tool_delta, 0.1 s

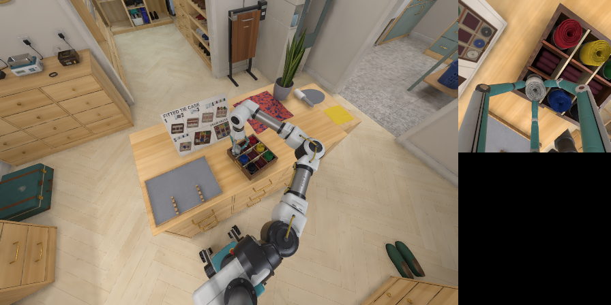R 47 840 538, 0 100 0, 60 0 -80, 46, tips 0 -29 198, 26 15 199, -25 15 199. Camera 923, 0 85 52, 100 0 0

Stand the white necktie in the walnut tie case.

R501500511500500500484t500505499i490496498m511494497
